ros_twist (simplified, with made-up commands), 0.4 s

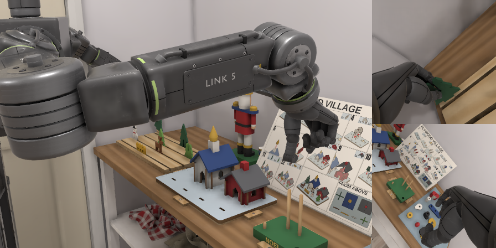R 501 -399 1047, 0 0 -100, 83 56 -1, 24, tips 13 14 91, 14 65 91, 5 36 62, -9 34 55, -18 33 50. L 412 678 848, 3 1 -100, -93 -35 -4, 1, tips 13 -34 105, 20 -47 106, 5 -48 105, -8 -35 48, -18 -34 44. Base. Camera 203 -954 1280, 19 94 -27, 98 -21 -4

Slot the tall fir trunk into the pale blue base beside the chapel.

right_twist: {linear: {x: 0.000, y: 0.000, z: 0.000}, angular: {x: 0.00, y: 0.00, z: 0.00}}
right_gripper: {position: 0.025}
right_thumb: {thumb_x: 0.000, thumb_y: 0.000, thumb_z: 0.000}
right_index: {index_x: 0.000, index_y: 0.000, index_z: 0.000}
right_middle: {middle_x: 0.000, middle_y: 0.000, middle_z: 0.000}
right_ring: {ring_x: 0.000, ring_y: 0.000, ring_z: 0.000}
right_little: {little_x: 0.000, little_y: 0.000, little_z: 0.000}
left_twist: {linear: {x: 0.013, y: -0.098, z: 0.119}, angular: {x: -0.03, y: -0.01, z: 0.00}}
left_gripper: {position: 0.000}
left_thumb: {thumb_x: 0.000, thumb_y: 0.000, thumb_z: 0.000}
left_index: {index_x: 0.000, index_y: 0.000, index_z: 0.000}
left_middle: {middle_x: 0.000, middle_y: 0.000, middle_z: 0.000}
left_ring: {ring_x: -0.001, ring_y: -0.002, ring_z: -0.003}
left_little: {little_x: -0.001, little_y: -0.002, little_z: -0.003}
cmd_vel: {linear: {x: 0.000, y: 0.000}, angular: {z: 0.000}}
